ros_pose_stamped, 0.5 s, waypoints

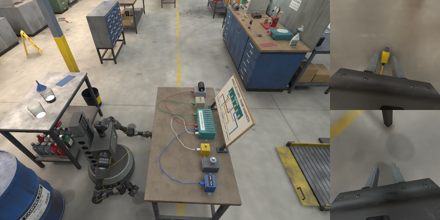R 344 -439 185, 42 -33 -84, -62 -79 0, 35. L 578 378 24, 15 21 -97, 83 -56 0, 35. Base. Camera 603 -1117 2163, 6 70 -71, 99 -11 -2
right_pose: {position: {x: 0.3442, y: -0.4387, z: 0.1852}, orientation: {x: 0.907, y: -0.315, z: 0.265, w: 0.090}}
right_gripper: {position: 0.0348}
left_pose: {position: {x: 0.5784, y: 0.3781, z: 0.0238}, orientation: {x: -0.875, y: -0.467, z: -0.116, w: 0.060}}
left_gripper: {position: 0.0348}
base: {forward: 0.0000, left: 0.0000, turn_left: 0.000}

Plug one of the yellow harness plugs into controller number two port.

left_pose: {position: {x: 0.5786, y: 0.3772, z: 0.0172}, orientation: {x: -0.874, y: -0.468, z: -0.117, w: 0.060}}
